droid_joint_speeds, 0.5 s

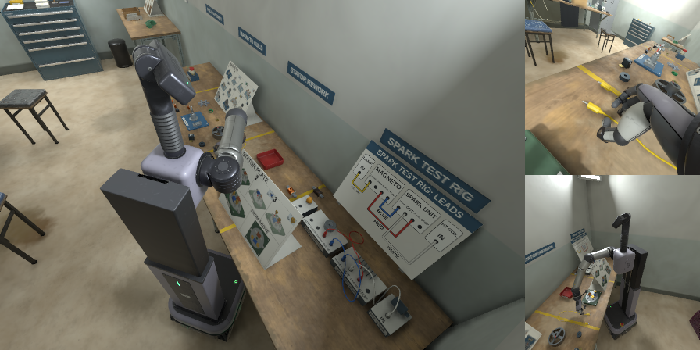R joints 102 -13 7 70 -110 41 89, 487 104 32, -39 27 -88, 56 83 0, 13, tips 14 21 90, 14 57 91, 6 37 63, -8 34 55. Torso joints 834. Base. Camera -432 -428 986, 66 19 -73, 30 -95 3

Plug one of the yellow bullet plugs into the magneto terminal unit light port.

[-0.19, 0.00, 0.13, -0.12, -0.12, -0.17, 0.00, 0.84, 0.000, 0.000, 0.000, 0.000, 0.000, 0.000, 0.000, 0.000, 0.000, 0.000, 0.000, 0.000, 0.000, 0.000, 0.000, 0.000]
